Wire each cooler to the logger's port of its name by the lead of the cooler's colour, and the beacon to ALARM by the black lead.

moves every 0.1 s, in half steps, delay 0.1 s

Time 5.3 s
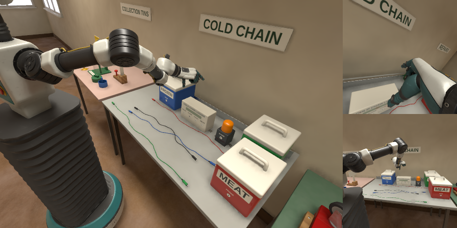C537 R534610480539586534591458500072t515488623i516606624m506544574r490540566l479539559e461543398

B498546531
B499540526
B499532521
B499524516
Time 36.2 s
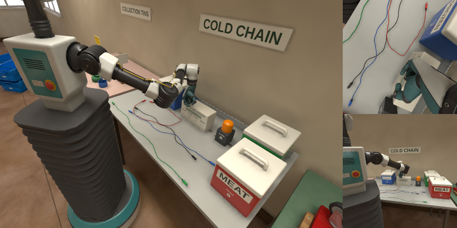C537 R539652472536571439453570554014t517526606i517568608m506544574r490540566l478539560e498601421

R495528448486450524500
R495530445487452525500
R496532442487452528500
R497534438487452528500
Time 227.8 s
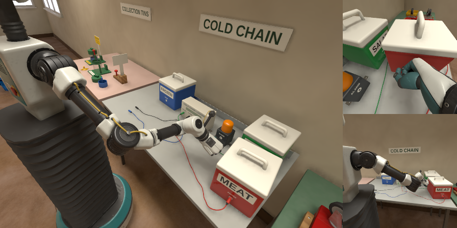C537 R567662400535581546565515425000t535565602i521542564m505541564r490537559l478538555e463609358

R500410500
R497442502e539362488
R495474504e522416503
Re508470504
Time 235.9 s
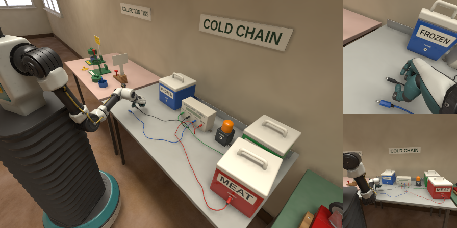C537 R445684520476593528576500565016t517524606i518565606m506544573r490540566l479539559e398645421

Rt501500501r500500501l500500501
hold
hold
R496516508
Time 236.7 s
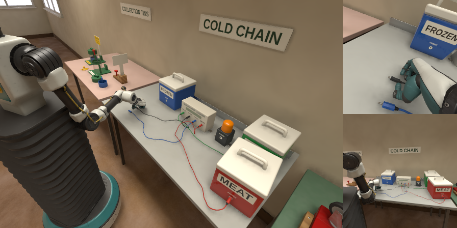C537 R444691523475592529575500566014t518526606i517567608m506544574r490540566l478539559e397645423

R497518502
R497512500
R499508498
hold
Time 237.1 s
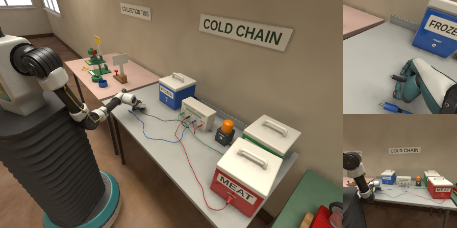C537 R444695524475592529575500566014t518526606i517567608m506544574r490540566l478539559e396645425

hold
R497502500
Rt499500501
Rt499505501i500495501
R497500500
Ri501495500
R497500500t500503500i501494500
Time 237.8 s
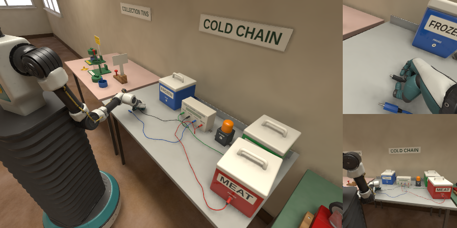C537 R444695523475592529575499566010t518529607i518564608m506544574r490540566l478539559e396645425

Ri501494500
Rt500502500i501495500
Rt500503500i501494500
Rt500499499i500499499
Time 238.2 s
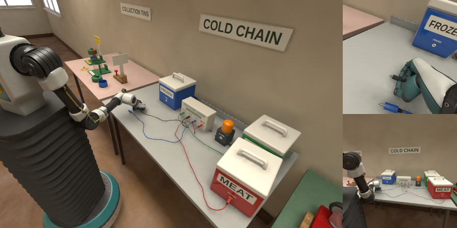C537 R444695523475592529575500566004t518532607i519558608m506544574r490540566l478539559e396645425

Rt500504498i500495497m500500498r500500499l500500499
Rt500509495i501492494m500500497r500500497l501500497
R499498498t501510496i502491495m500500497
Rt500506498i501494497m500500497r500500497
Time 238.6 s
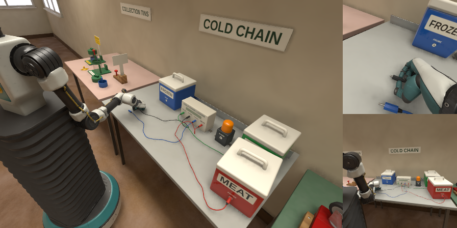C537 R444696524475592529575500566002t518533606i519556607m506544573r490540565l479539558e396645425

R500494500t501504499i501495498m500500497r500500497l501500498
R498490501m500500497l500500498
R498486501t500504498i501494497m500500497r500500497l500500498
R497478500m500500497r500500497l500500498
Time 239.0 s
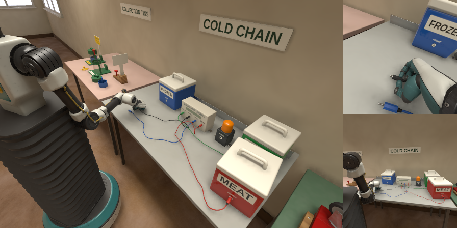C537 R444695523475593529575500566001t518534606i519556608m506544569r490540561l479540555e396645424

R497472500
R497468500m500500497r500501497l500501498
R497470500
R499478498
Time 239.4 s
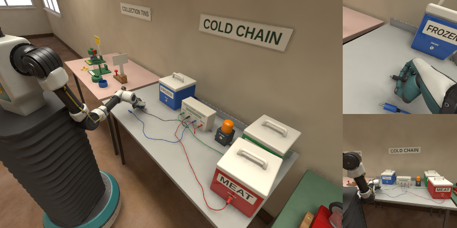C537 R444690523475592529575500566001t518534606i519556608m506544566r491540558l479540553e396645424

R500488500m500501498r499501499l500501499
hold
R498496501
Rr500502499l500501499
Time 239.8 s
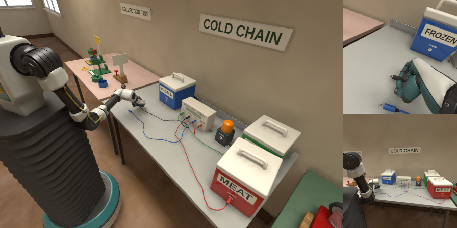C537 R444688523475592529575500566002t518534606i519556608m506545563r490541557l478541552e397645424

hold
R500492497t500505497i501493496
R516472485502508503500t501507496i502491495
R537450469505518506500
R560448450509528511500
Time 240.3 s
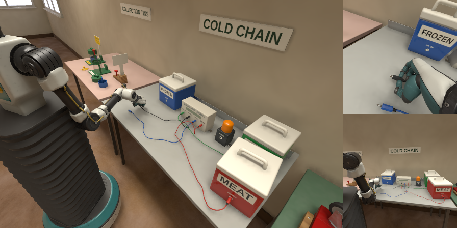C537 R446684521475592531578500563001t518534606i519556608m506545563r490543556l478542551e398645422

R579458435508538517500
R586466425505542519500
R585468423499544518500
R581476419495544517500
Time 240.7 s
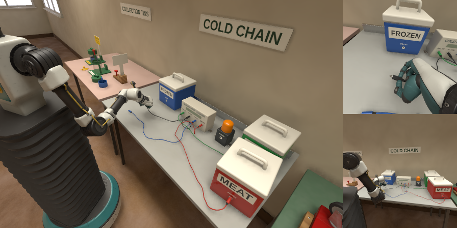C537 R463676508474587542591508540001t518534606i520556608m506545563r490543556l478542551e412641408

R579482416492546516500
R576490412488548514500
R572496410486550511500
R568504409486550508500
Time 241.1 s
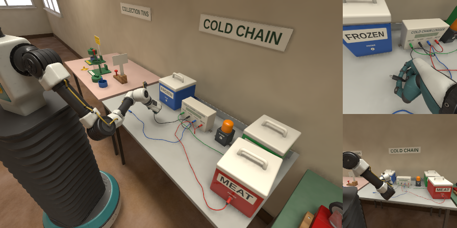C537 R480673489480587544598520506001t518534606i520556608m506545563r490543556l478542551e427631394

R564510407487548505500
R563512402486548501500
R558514402486548498500
R555514401488544497500
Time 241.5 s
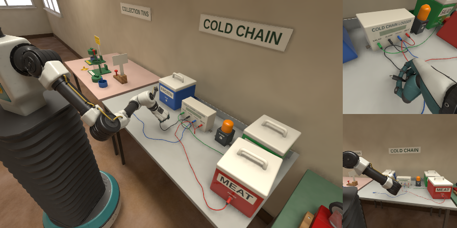C537 R494676468492591541593522470001t518534606i520556608m506545563r490543556l478542551e436620385

R553514400488542494500
R551512399488542491500
R547512397489540489500
R544510397487538487500
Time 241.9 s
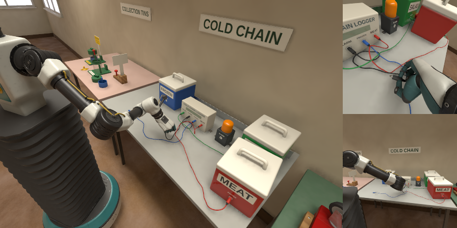C537 R506680446508594533579514441001t518534606i520556608m506545563r490543556l478542551e441610378

R541506397489534486500
R537504405490530487500
R530502418493524488500
R516498452495514491500
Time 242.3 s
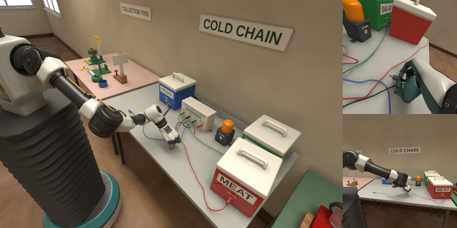C537 R515682425523595523564503423001t518534606i520556608m506545563r490543556l478542551e444603373

hold
hold
hold
hold
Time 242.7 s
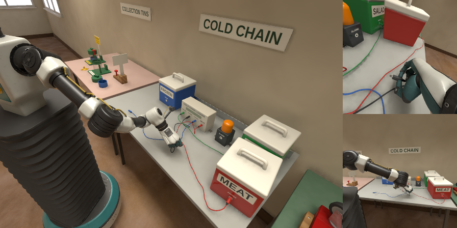C537 R516682420527594521561500421001t518534606i520556608m506545563r490543556l478542551e444601372

hold
B501498500
B503490500
B506479500
B510469500
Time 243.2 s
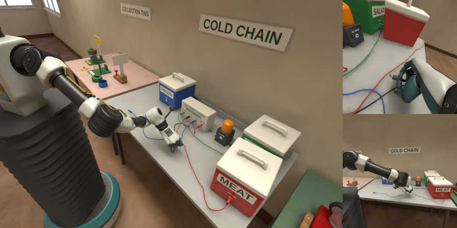C537 R517681420527594520561500421001t518534606i520556608m506545563r490543556l478542551e446601372

B513460500
B514454500
B515451500
B516451500
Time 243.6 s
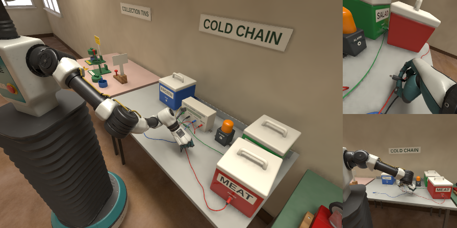C537 R535682420527594520561500421001t518534606i520556608m506545563r490543556l478542551e462602372

B515453500
B513458500
B511464500
B508473500
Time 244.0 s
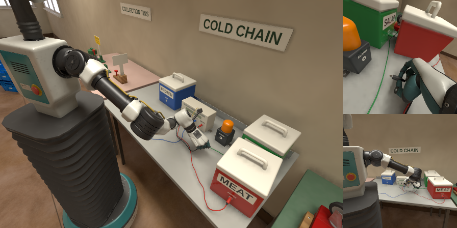C537 R556682419527594520561500421001t518534606i520556608m506545563r490543556l478542551e484601371

B505484500
hold
hold
hold
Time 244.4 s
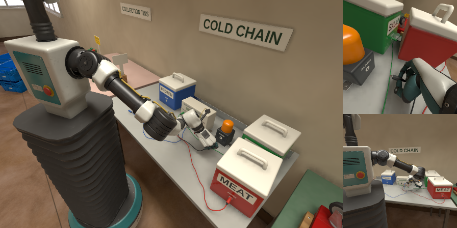C537 R565682419527594520561500421001t518534606i520556608m506545563r490543556l478542551e492601370

hold
hold
Rt502507497
hold
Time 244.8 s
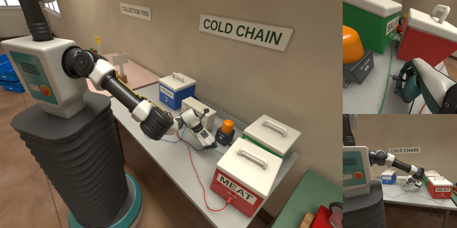C537 R564681418527594520561500421001t518534606i520556608m506545563r490543556l478542551e492601370

hold
hold
hold
R509502508
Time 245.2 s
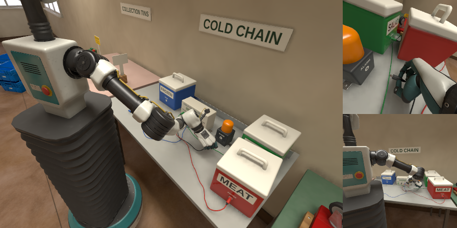C537 R564682418527594521561500421001t519534606i520556608m506545563r490543556l478542551e492601370

R520508515498502501500
R519510518
R514506517
R506504511
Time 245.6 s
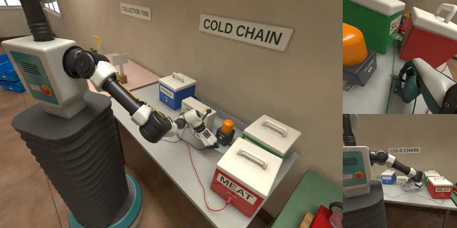C537 R567683421526594520560500420001t519534606i520556608m506545563r490543556l478542551e489609374

R499500506
R498496501
hold
hold
